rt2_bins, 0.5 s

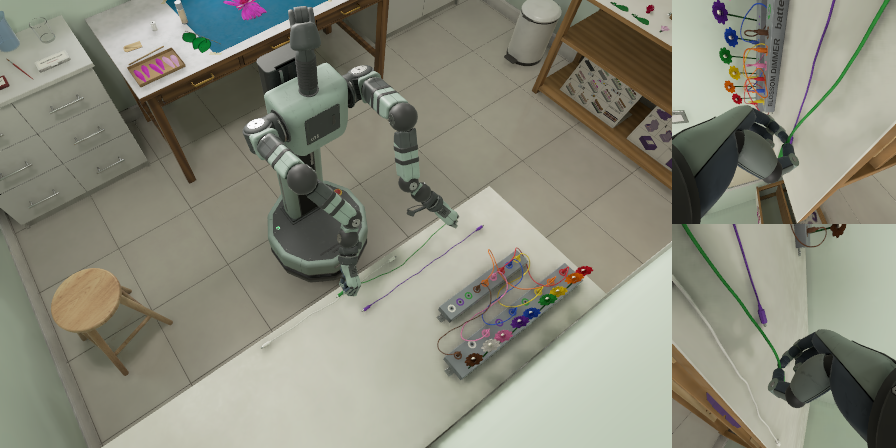R 598 -245 59, 2 -55 -84, 100 -2 4, 0, tips 15 29 91, 16 44 92, 6 37 53, -8 36 47. L 597 245 54, 0 55 -84, -100 -6 -4, 0, tips 14 -31 90, 16 -45 92, 5 -37 53, -9 -36 48. Base. Camera 1102 -589 1570, -43 27 -86, 58 82 -3

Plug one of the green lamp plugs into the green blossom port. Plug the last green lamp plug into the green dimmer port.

0 113 158 169 195 119 117 253 128 128 128 128 128 128 128 128 129 128 128 129 118 128 168 63 108 151 255 128 128 128 128 129 128 128 128 128 128 128 129 128 128 128
